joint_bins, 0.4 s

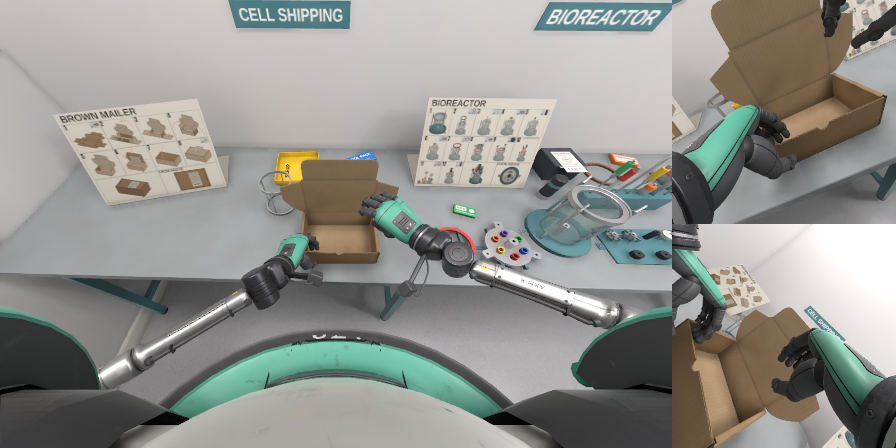R joints 14 62 -56 122 -61 -15 91, 415 -87 181, 62 30 -72, 41 65 64, 28, tips 15 25 125, 21 68 125, 4 68 125, -12 69 122, -27 71 109. L joints -2 41 -47 118 -18 -43 76, 366 62 71, 22 -33 -92, -97 2 -24, 28, tips 15 -25 124, 21 -68 126, 4 -68 125, -14 -67 122, -34 -73 110. Torso joints 373. Base. Head 0 54. Camera 80 0 640, 57 0 -82, 0 -100 0

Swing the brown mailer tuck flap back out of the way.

175 137 100 157 253 80 75 74 128 128 128 128 128 128 128 128 128 128 128 128 128 128 128 128 128 128 128 128 128 128 74 128 128 128 128 128 128 128 128 128 129 127 128 129 129 128 128 128 128 128 128 128
